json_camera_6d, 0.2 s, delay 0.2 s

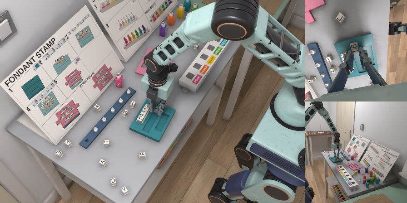R 15 26 1307, -1 55 84, 90 38 -24, 18. Base. Camera 1156, 0 -54 -84
{"arm": {"position": [0.015, 0.026, 1.307], "rotation": [0.445, -0.747, 0.494, 0.896, 0.376, -0.238], "gripper": 0.018}, "base": [0.000, 0.000, 0.000]}

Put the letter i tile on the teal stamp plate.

{"arm": {"position": [0.015, 0.027, 1.309], "rotation": [0.444, -0.747, 0.494, 0.896, 0.376, -0.237], "gripper": 0.033}, "base": [0.000, 0.000, 0.000]}
